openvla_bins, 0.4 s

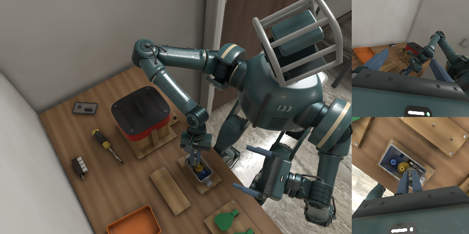R 75 164 1100, 1 78 62, -99 -9 12, 11. L 200 147 834, -90 -31 31, 40 -86 31, 110. Base. Camera 1090, -4 -52 -85

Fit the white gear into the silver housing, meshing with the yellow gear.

128 128 128 128 128 128 59 128 128 128 128 128 128 255 128 128 128
